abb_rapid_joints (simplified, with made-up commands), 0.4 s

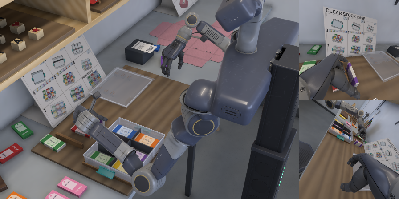R joints 73 55 -61 97 87 -98 -56, 420 -290 151, 2 0 -100, 32 95 1, 64, tips 15 7 125, 23 86 126, 6 86 125, -10 40 66, -21 39 60. L joints 35 34 -44 79 60 -59 18, 593 93 95, -2 -73 -68, -100 3 0, 72, tips 15 12 123, 15 -105 123, 6 -43 75, -9 -41 66, -21 -39 60. Torso joints 590. Base. Camera -250 1098 1188, 39 -68 -62, -87 -50 0
T_ROB_R: MoveAbsJ [73.1,54.5,-61.2,97.2,87.3,-97.6,-55.8], v10, fine, tool0;
T_ROB_R: g_MoveTo 64.1;
T_ROB_R: Set_thumb [15.2,7.1,124.8];
T_ROB_R: Set_index [23.5,86.4,125.7];
T_ROB_R: Set_middle [6.1,86.2,125.0];
T_ROB_R: Set_ring [-9.7,40.3,66.1];
T_ROB_R: Set_little [-20.9,39.3,59.8];
T_ROB_L: MoveAbsJ [35.4,34.5,-44.0,78.9,60.3,-58.5,17.6], v10, fine, tool0;
T_ROB_L: g_MoveTo 71.6;
T_ROB_L: Set_thumb [14.7,12.2,123.0];
T_ROB_L: Set_index [15.5,-105.4,123.4];
T_ROB_L: Set_middle [6.3,-43.4,74.5];
T_ROB_L: Set_ring [-9.5,-40.5,65.9];
T_ROB_L: Set_little [-21.0,-39.2,59.6];
Set_torso [590.4];
Set_base [0.0,0.0,0.0];

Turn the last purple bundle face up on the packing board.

T_ROB_R: MoveAbsJ [74.6,56.8,-59.3,91.8,88.8,-100.1,-59.5], v100, fine, tool0;
T_ROB_R: Set_thumb [15.3,7.2,124.9];
T_ROB_R: Set_index [23.5,86.4,125.6];
T_ROB_R: Set_middle [6.3,86.4,125.8];
T_ROB_R: Set_ring [-9.8,40.3,65.7];
T_ROB_R: Set_little [-20.7,39.4,60.0];
T_ROB_L: MoveAbsJ [31.0,34.4,-43.0,72.3,63.2,-51.7,15.8], v100, fine, tool0;
T_ROB_L: g_MoveTo 71.8;
T_ROB_L: Set_thumb [14.8,11.4,122.8];
T_ROB_L: Set_index [15.4,-105.4,123.4];
T_ROB_L: Set_middle [6.6,-43.8,74.0];
T_ROB_L: Set_ring [-9.5,-40.5,65.4];
T_ROB_L: Set_little [-20.6,-39.3,58.9];
Set_base [-0.1,-0.2,0.0];
